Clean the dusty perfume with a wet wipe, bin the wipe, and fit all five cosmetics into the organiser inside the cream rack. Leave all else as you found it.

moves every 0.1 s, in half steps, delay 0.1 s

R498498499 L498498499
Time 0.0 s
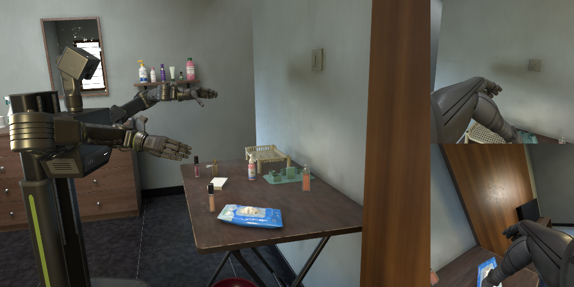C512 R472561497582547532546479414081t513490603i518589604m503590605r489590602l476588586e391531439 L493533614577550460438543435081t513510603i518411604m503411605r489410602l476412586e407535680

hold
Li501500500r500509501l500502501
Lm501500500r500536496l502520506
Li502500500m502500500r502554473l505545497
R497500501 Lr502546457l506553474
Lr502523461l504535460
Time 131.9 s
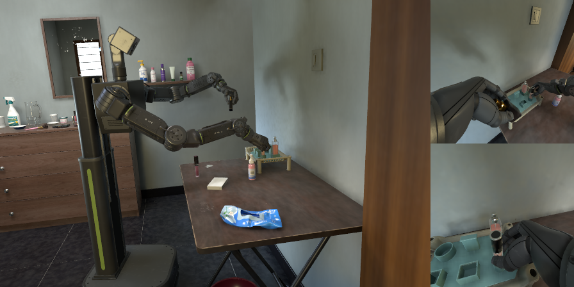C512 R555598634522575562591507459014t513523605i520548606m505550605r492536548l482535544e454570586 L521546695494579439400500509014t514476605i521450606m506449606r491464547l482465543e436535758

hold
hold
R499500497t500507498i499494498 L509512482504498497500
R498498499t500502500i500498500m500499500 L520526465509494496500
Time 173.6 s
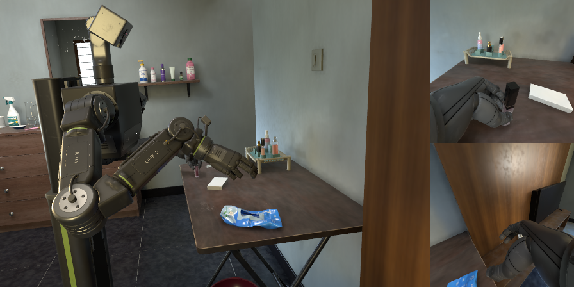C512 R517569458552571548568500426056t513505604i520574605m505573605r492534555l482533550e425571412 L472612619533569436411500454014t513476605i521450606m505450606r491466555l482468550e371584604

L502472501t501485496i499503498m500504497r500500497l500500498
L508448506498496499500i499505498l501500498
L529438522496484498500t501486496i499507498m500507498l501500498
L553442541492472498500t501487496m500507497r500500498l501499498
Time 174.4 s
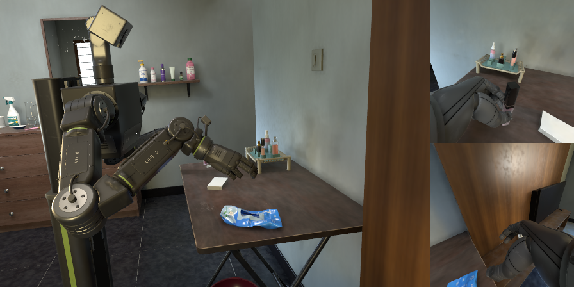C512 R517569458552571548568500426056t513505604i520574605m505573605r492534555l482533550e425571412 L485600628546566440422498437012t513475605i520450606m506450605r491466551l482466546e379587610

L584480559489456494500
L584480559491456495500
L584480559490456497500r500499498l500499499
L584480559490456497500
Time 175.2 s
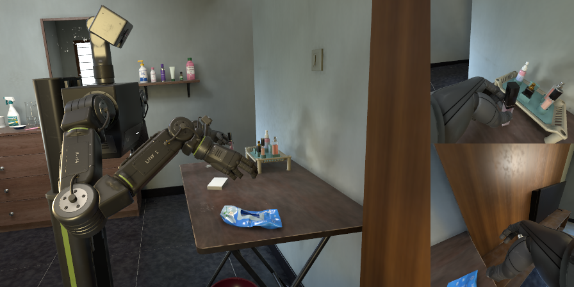C512 R517569459552571548568500426056t513505604i520574605m505573605r492534555l482533550e425571412 L517593650575557465464490407012t513475605i520450606m506450605r492465548l482466543e414597611

L586478556490456497500
L586480556490456497500
L586482556490456497500
L583488554490458497500
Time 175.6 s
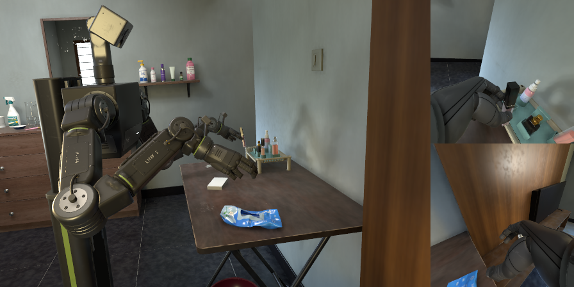C512 R517569459552571548568500426056t513505604i520574605m505573605r492534555l482533550e425571412 L533589661583553483490484402012t513475605i520450606m506450605r492465548l482466543e436595608

L563510539494466499500
L540530523496478498500
L518530509
L506518501500496500500
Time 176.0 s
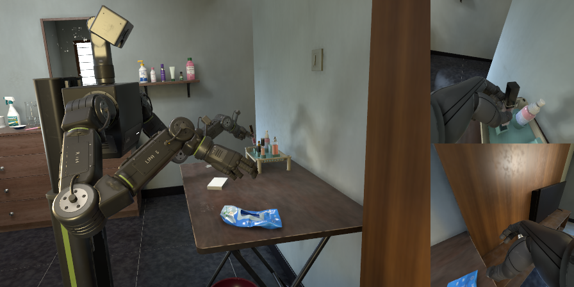C512 R518569459552571548568500426056t513505604i520574605m505573605r492534555l482533550e425571412 L545590670586552498510479403012t513475605i520450606m506450605r492465548l482466543e452589606

hold
hold
hold
L497502494501496498500
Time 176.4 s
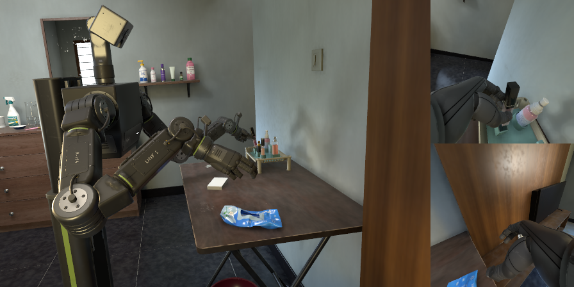C512 R517569459552571548568500426056t513505604i520574605m505573605r492534555l482533550e425571412 L546593670586552499512479403012t513475605i520450606m506450605r492465548l482466543e452589605

L497504489500494496500
L497504489500494496500
L498502495
L499504497t502487496r500499499l500499499
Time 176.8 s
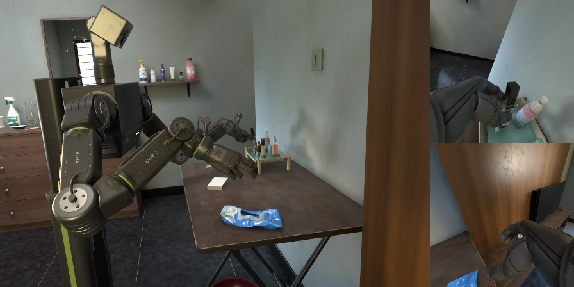C512 R517569459552571548568500426056t513505604i520574605m505573605r492534555l482533550e425571412 L546593669587550502514479403012t513475605i520450606m506450605r492465548l482466543e452590603

L498506499
L498508499
L497508501
L496506503
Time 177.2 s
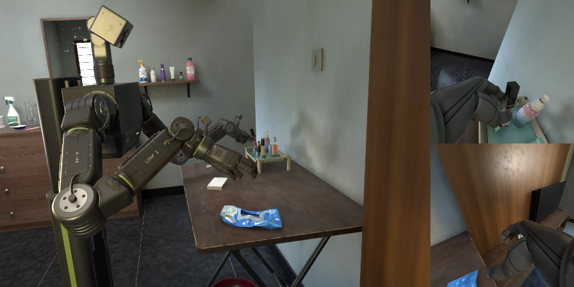C512 R517569459552571548568500426056t513505604i520574605m505573605r492534555l482533550e425571412 L546594668587550502515479403012t513475605i520450606m506450605r492464547l482465542e452590602

L494504503
L493502505
L494500503502500501500
L497500501505500507500
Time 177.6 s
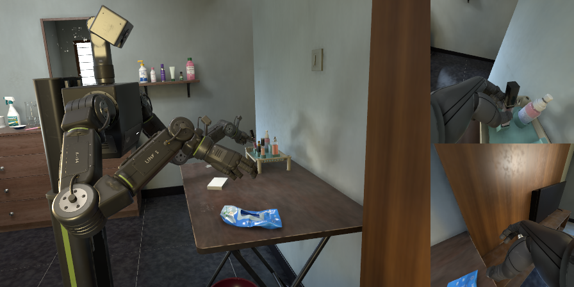C512 R517569459552571548568500426056t513505604i520574605m505573605r492534555l482533550e425571412 L545596669587550502515479403012t513475605i520450606m506450605r492464547l482465542e452590602

L503500495512500515500e503494506
L509502491518500523500
L513506489520500526500
L513510489519500528500
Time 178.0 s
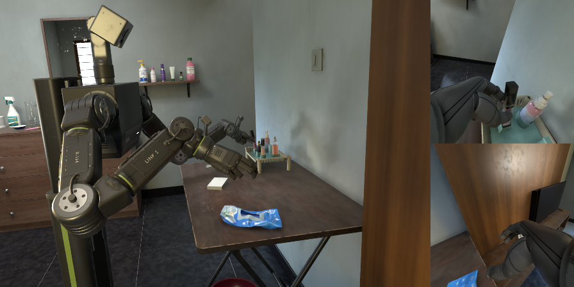C512 R517569458552571548568500426056t513505604i520574605m505573605r492534555l482533550e425571412 L546596669583556505516486402012t513475605i520450606m506450605r492464547l482465542e452590603

L513512489518500525500
L508514493
L503514495505500507500
L498512499
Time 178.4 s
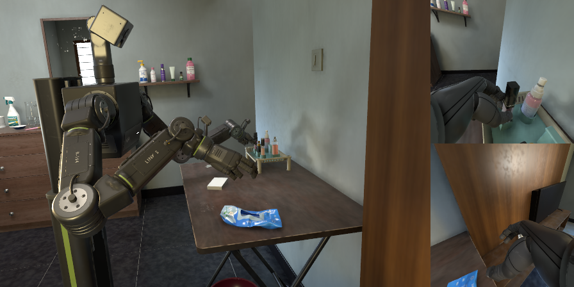C512 R517569458552571548568500426056t513505604i520574605m505573605r492534555l482533550e425571412 L548599667573567512517499401012t513475605i520450606m506450605r492464547l482465542e455588603

L498508499
hold
L498502499
hold
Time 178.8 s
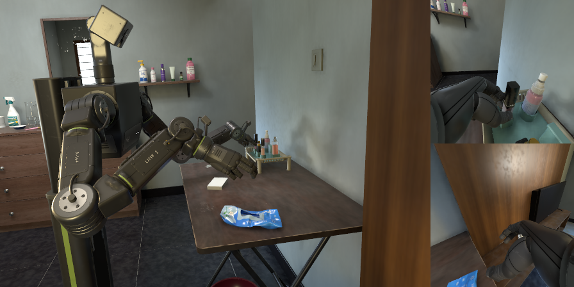C512 R517569458552571548568500426056t513505604i520574605m505573605r492534555l482533550e425571412 L548601667573568513517500401012t513475605i520450606m506450605r492464547l482465542e455588603

hold
L499500502t501493499i499504499m499503499
L499498502t499500500i499500500m500501500
Lt500501500i500499500m500499500
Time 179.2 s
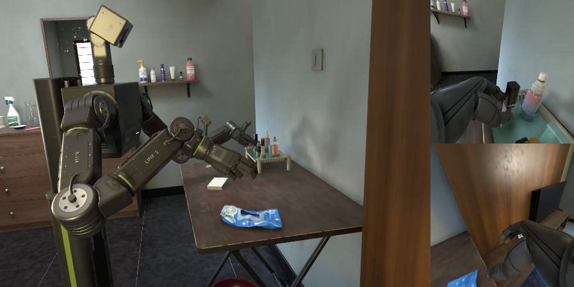C512 R517569458552571548568500426056t513505604i520574605m505573605r492534555l482533550e425571412 L548601667573567513517500401012t514475605i520450606m506450605r492464547l482465542e455588603

L498498499t500501500i500498500m500498500
Lt500502500i500497500m500497500
L496496500t500502500i500497500m500497500
L481482497t500508500i500490500m500491500r500500502l500501503
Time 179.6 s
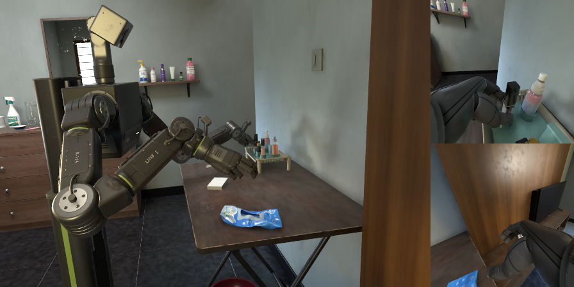C512 R517569459552571548568500426056t513505604i520574605m505573605r492534555l482533550e425571412 L548601667573568513517500401016t513477605i520448606m505448606r492464547l482465542e455588603

L464468495501500498500t500512499i500486499m500486499r500501503l500501502
L456454493502496496500t500516499i500483499m500482499r500501506l501502505
L456446493505492494500t499513500i500486500m500486500r500501505l500501502
L471440496511484488500t499507500i500491500m500491500l501502503
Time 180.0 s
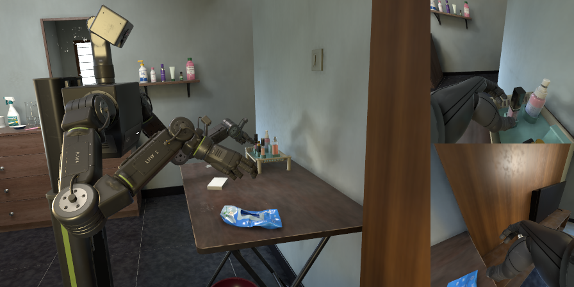C512 R517569459552571548568500426056t513505604i520574605m505573605r492534555l482533550e425571412 L543596666573567513518500402040t513488604i520435605m506435605r492465550l482466545e452590602

L481434497515478483500i500496500l501501502
L467430494512482486500r500500502l501501502e495506488
L440430489505494494500
L410432487495506504500l500500501e470516498
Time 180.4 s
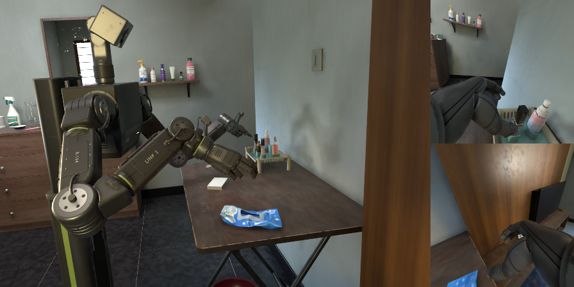C512 R518569458552571548568500426056t513505604i520574605m505573605r492534555l482533550e425571412 L538584666576560526528505404056t512495604i520426605m506426605r492466554l482468548e451592599

L394440483489516512500r500501501e474516493
L401450483488518514500e493510478
L418460485489518512500l500500501e540494435
L448476491493512510500e554486431
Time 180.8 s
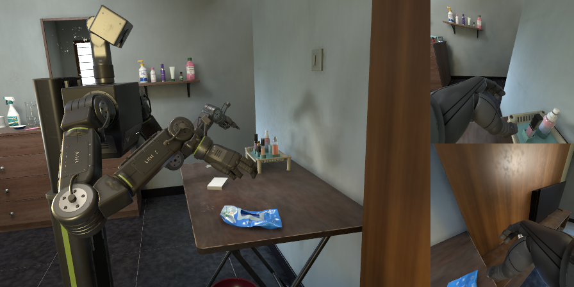C512 R517569459552571548568500426056t513505604i520574605m505573605r492534555l482533550e425571412 L522573663575564518522502402056t512495604i520426605m506426605r492466555l482468549e446595597

L474490493l500499501e540488453
hold
hold
hold
